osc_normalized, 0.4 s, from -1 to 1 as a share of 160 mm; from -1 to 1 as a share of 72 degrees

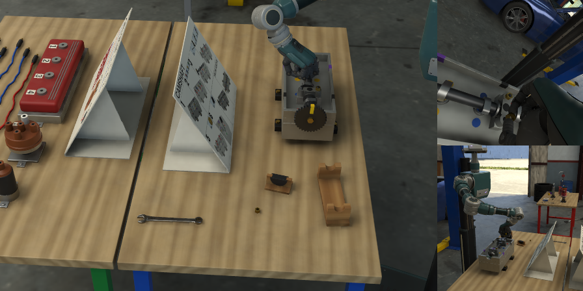R 446 -103 175, 0 -1 -100, -100 -9 0, 3, tips 19 34 106, 18 58 107, 7 45 65, -10 42 58, -22 41 53. Base. Camera -18 1504 1308, 32 -70 -64, -91 -41 0

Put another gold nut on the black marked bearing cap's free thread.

[-0.036, 0.036, -0.089, 0.000, 0.000, 0.000, 1.00, 0.000, 0.000, 0.000, 0.000, 0.000, 0.000, 0.000, 0.000, 0.000, 0.000, 0.000, 0.000, 0.000, 0.000, 0.000, 0.000, 0.000, 0.000]
